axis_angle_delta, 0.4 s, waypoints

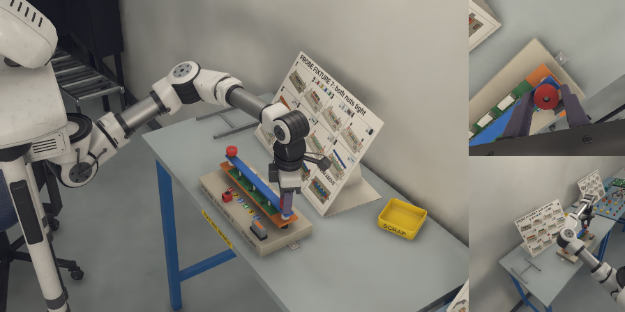R 702 -295 117, 0 0 -100, -32 -95 0, 38. Base. Camera 178 -1259 1097, 30 74 -61, 93 -37 0

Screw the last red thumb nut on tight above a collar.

position: 0.0 0.1 -0.1; rotation: 0.00 0.00 1.00 57.2
